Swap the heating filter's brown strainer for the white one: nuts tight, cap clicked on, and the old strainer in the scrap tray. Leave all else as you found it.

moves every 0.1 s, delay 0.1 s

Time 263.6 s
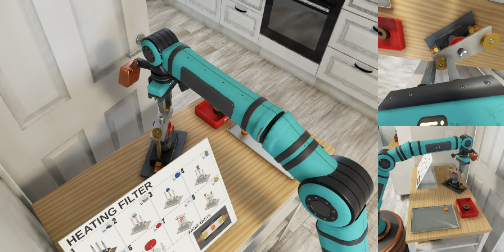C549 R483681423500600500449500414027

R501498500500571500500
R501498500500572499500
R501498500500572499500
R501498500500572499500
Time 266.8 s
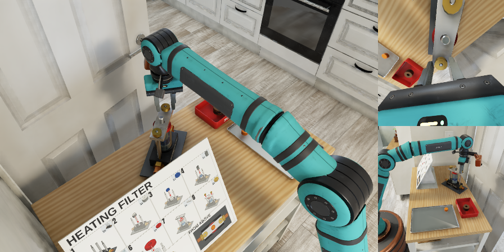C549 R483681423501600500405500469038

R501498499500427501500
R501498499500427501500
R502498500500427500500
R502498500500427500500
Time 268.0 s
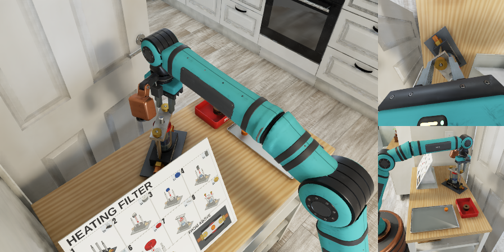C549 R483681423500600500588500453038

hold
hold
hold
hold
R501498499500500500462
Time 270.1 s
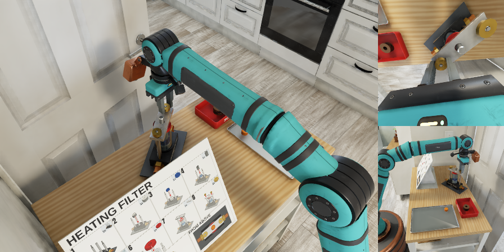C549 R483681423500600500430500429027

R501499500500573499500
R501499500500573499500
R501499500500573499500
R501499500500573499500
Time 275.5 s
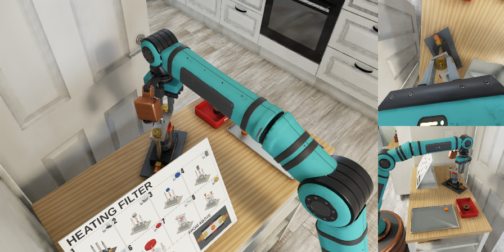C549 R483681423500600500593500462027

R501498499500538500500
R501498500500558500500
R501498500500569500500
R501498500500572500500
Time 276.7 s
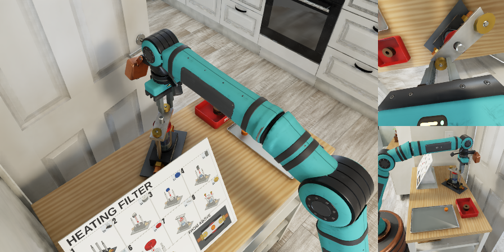C549 R483682423500600500424500435027

R501498500500573499500
R501498500500573499500
R501498500500573499500
R501498500500573499500
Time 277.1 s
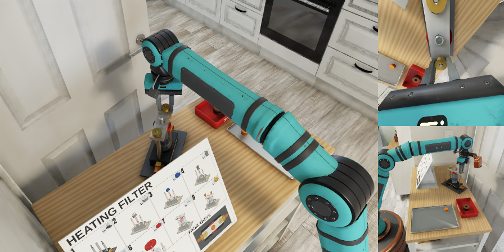C549 R483682423500600500401500511027

R501498500500573499500
R501498500500573499500
R501498499500573499500
R501498499500573499500
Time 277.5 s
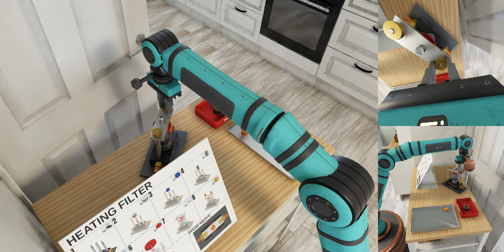C549 R483682423500600500440499580027

R501498499499573499500
R502498500499572500500
R502498500499559500500
R502498500500538500500
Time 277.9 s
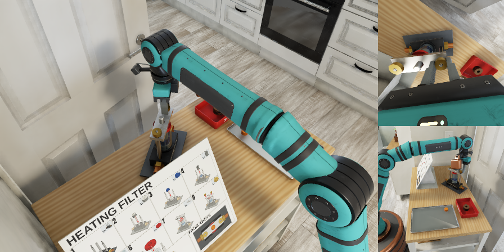C549 R483682423500600500515500599027

hold
hold
hold
hold
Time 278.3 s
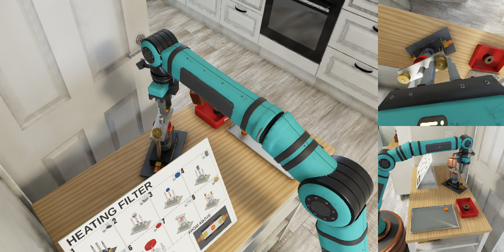C549 R483682423500600500537500593029

R501498499500501500513
hold
hold
hold
R501496500
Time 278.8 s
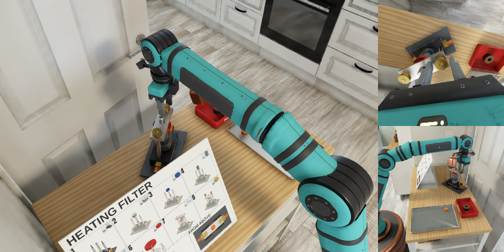C549 R483681423500600500537500593042

R502486500
R503476500
R510469501500498500500
R520470502500495500500
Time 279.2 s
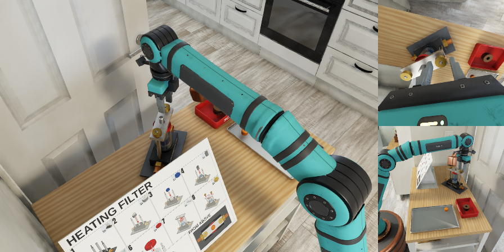C549 R483677423500600500537500593042

R537482505500491500500
R552497506500487500500
R561511508500483501500
R565521508500481500500
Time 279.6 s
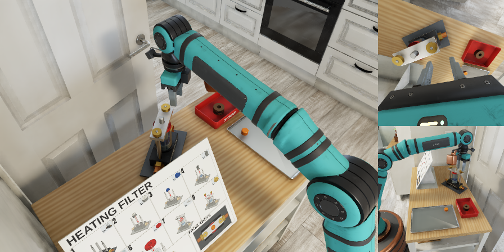C549 R495673425500600500528500596042

R564527508500479500500
R563531508500477500500
R562533508500476500500
R561535508500476500500
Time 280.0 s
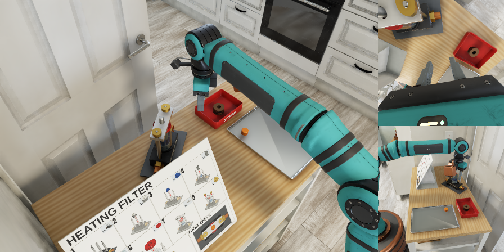C549 R515682429500600499504501600042

R560537507501476499500
R558538507501477499500
R557540507501477499500
R555541507501479500500
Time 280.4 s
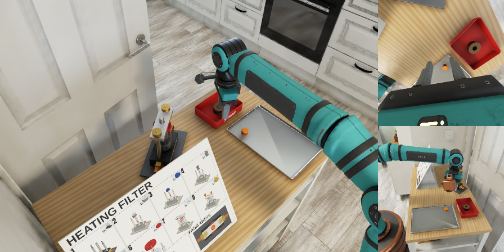C549 R533694432500600500477500597042

R552544507500481500500
R547542506500484500500
R537537504500488499500
R526529502501492499500
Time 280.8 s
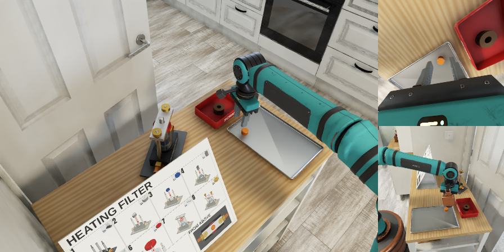C549 R550708435500600499457501590042

R514519500501495500500
R507512500
hold
hold
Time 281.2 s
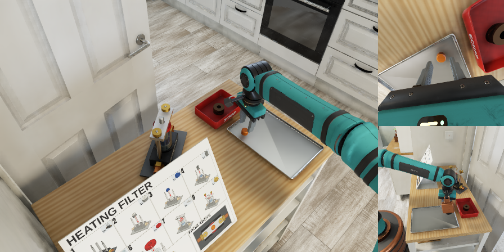C549 R555715435500600500452500587042

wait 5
R499499499
hold
hold
hold
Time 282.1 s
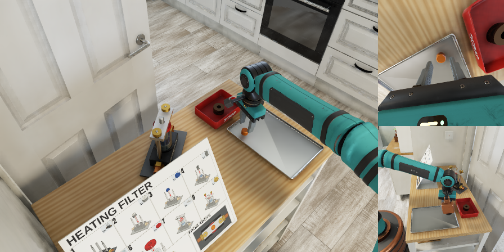C549 R554715435500600500452500588042

R500501499
R500514499
R499527499
R500527499
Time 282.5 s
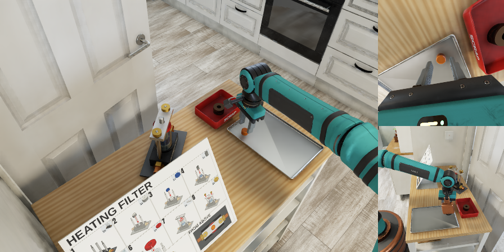C549 R554717435500600500452500588042

hold
hold
hold
R500499499
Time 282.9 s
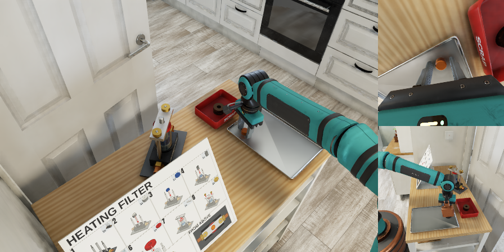C549 R554723435500600500452500588042

hold
R500499499500500500460
R500499499500500500460
R500499499500500500467
hold
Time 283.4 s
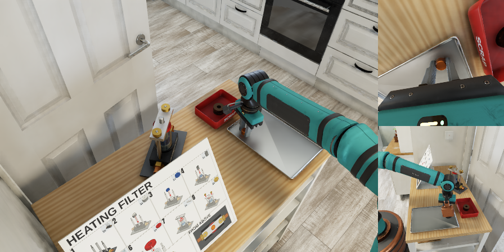C549 R554723435500600500452500588024

R500491499500499500500
R498477499500498500500
R491462496500496500500
R481450493500492500500
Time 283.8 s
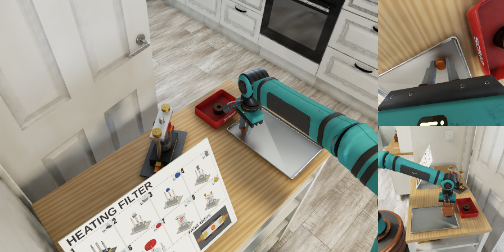C549 R554720435500600500451500587024

R469446489500488500500
R460445486500485500500
R454448484500483500500
R451451483500481500500
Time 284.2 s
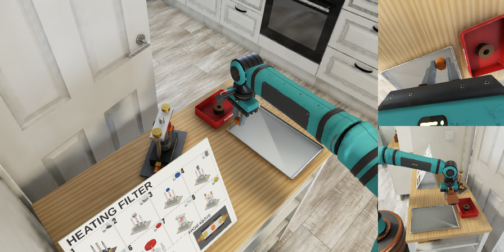C549 R544703432500600500440500580024

R449454483500480500500
R447457482500479501500
R445459481500478501500
R444461481499477501500
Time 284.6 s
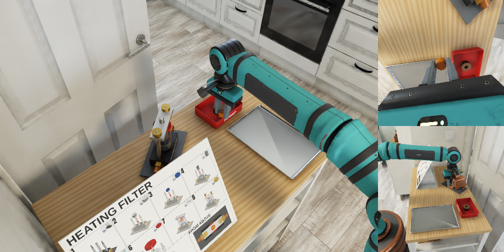C549 R528689426501600500424500564024

R443463480499478500500
R442465481499478500500
R441467480500479501500
R440470479500480501500
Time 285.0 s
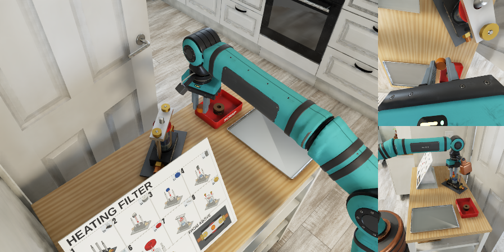C549 R509677420501600500410501543024

R439476479500482501500
R438483479500484501500
R446493482499487500500
R459504486499491501500
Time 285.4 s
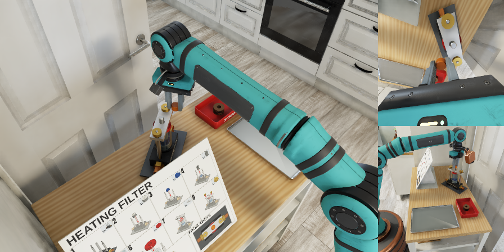C549 R489670413501600501403500524024

R476510491499494501500
R489511495500497501500
R497508498
hold
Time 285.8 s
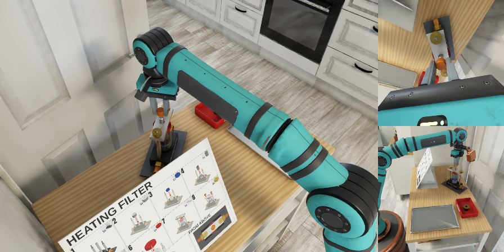C549 R481673409500600500402500517024

hold
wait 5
R503498500
hold
hold
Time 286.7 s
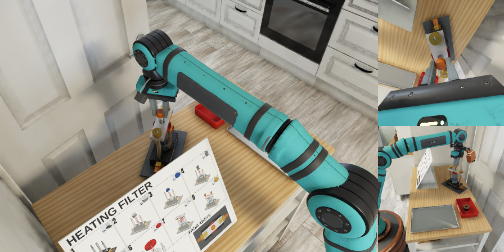C549 R481674410500600500402500517024

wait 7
R501503499
R501508499
R501512499
R501513499
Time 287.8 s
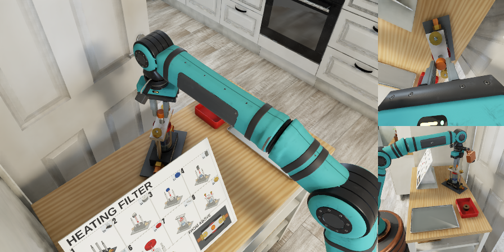C549 R481675410500600500402500517024

R501513499
R501512499
R502509499
R502505499
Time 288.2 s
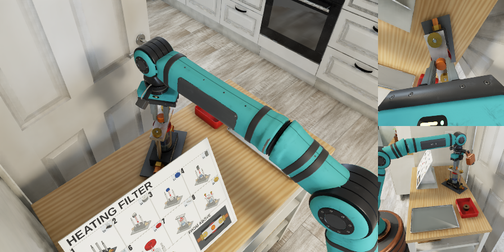C549 R481679409500600500402500517024

R502500499
R501496499
R501495499
hold
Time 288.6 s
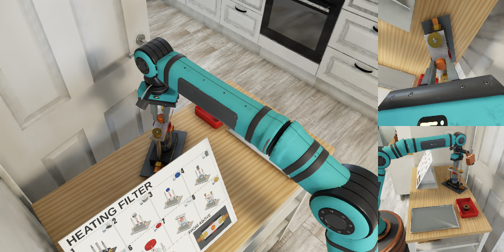C549 R481679410500600500402500517024

hold
hold
R502495499500500500534
hold
hold
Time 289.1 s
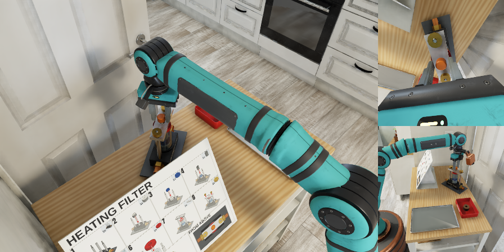C549 R481679409500600500402500517045

hold
R501506500
R501517501
R502522501
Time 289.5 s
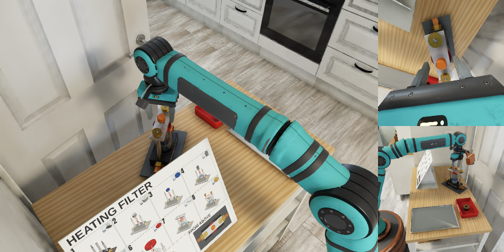C549 R481679409500600500402500517058

R502517501
hold
hold
hold
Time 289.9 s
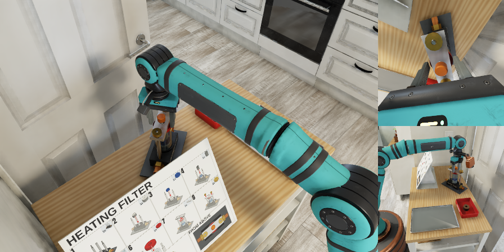C549 R481685410500600500402500517058

R501499500500500500472
hold
hold
hold
R501498499
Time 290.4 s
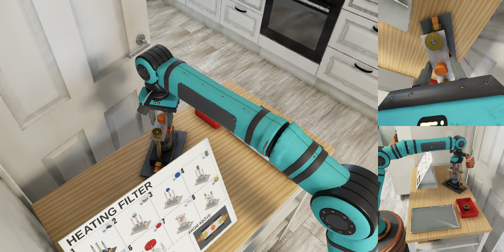C549 R481685410501600500402501517044

R501494499
R501490498
R498489493500504501500
R494489486500508501500
R491489480500513501500
R489490476500515501500
R488490476500514501500
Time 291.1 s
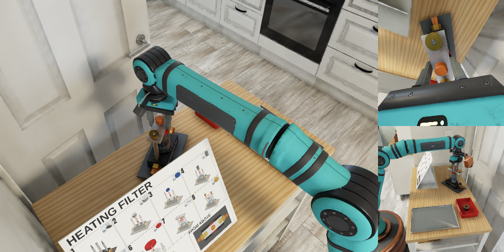C549 R480685408501600500403501524044

R489491477500513501500
R492494483
R496498489
R498499495500501500500
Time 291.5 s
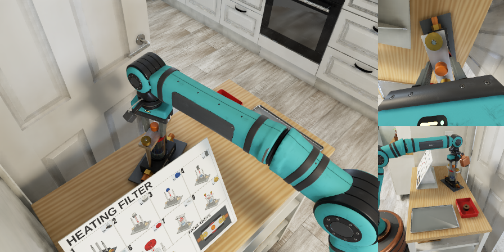C549 R476685400500600500408500539044

hold
hold
R499499497500501500514
hold
hold
